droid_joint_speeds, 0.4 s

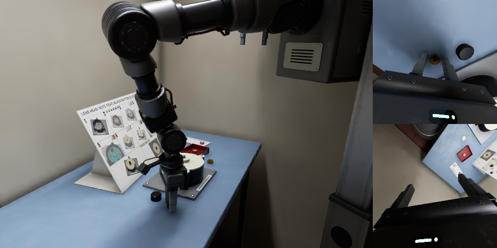R joints 146 -4 -133 104 -30 45 -159, 457 -21 488, 0 0 -100, 0 100 0, 110. L joints 44 81 -116 113 -21 -28 2, 173 506 17, 0 0 -100, 98 -21 0, 40. Torso joints 926. Base. Camera -455 808 479, 84 -47 -29, -48 -88 2

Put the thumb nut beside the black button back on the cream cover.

[0.00, 0.00, 0.00, -0.01, 0.00, 0.01, 0.00, 0.00, 0.02, -0.01, -0.04, -0.01, 0.01, 0.00, 0.00, 0.63, -0.001, 0.000, 0.000, 0.000]
